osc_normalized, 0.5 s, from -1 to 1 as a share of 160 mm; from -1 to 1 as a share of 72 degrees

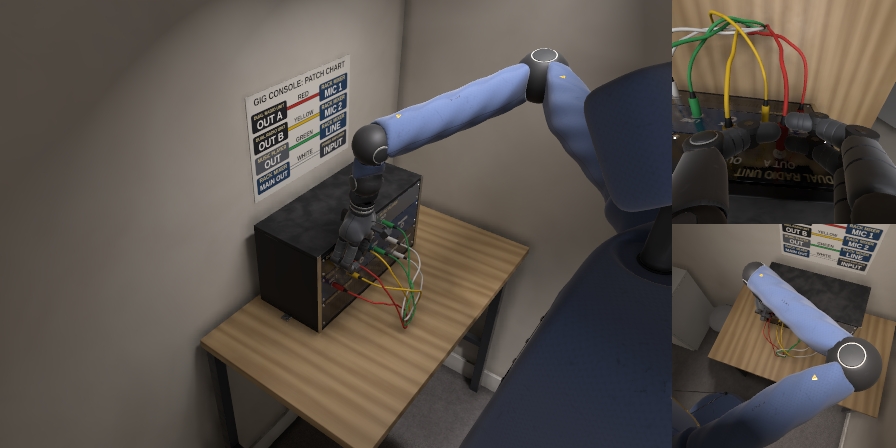R 725 -74 968, 11 3 -99, -33 94 -1, 4, tips 0 -15 159, 15 10 159, -15 12 160. Base. Camera -123 598 1861, 66 -48 -58, -59 -81 1

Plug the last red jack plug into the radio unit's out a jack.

[0.078, 0.021, 0.002, 0.000, 0.000, 0.000, 1.00, 0.000, 0.000, 0.000, 0.000, 0.000, 0.000, 0.000, 0.000, 0.000, 0.000, 0.000, 0.000]
